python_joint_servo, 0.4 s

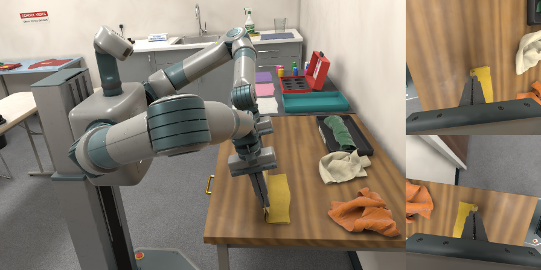R joints 123 37 -124 127 -90 64 -5, 537 -178 885, 23 0 -97, -97 0 -23, 3. L joints 116 21 -113 119 92 -68 6, 537 48 885, 23 0 -97, 97 1 23, 3. Torso joints 573. Base. Camera 523 -1005 1497, -16 89 -42, 99 14 -9
right.servo_j([2.153, 0.643, -2.159, 2.209, -1.562, 1.110, -0.094])
right.gripper.move(0.003)
left.servo_j([2.028, 0.362, -1.970, 2.084, 1.601, -1.195, 0.110])
left.gripper.move(0.003)
torso.move(0.573)
base.move(0.000, 0.000, 0.000)

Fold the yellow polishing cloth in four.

right.servo_j([2.124, 0.638, -2.199, 2.360, -1.762, 1.090, 0.128])
right.gripper.move(0.005)
left.servo_j([2.005, 0.348, -2.006, 2.235, 1.434, -1.184, 0.321])
left.gripper.move(0.002)
torso.move(0.574)
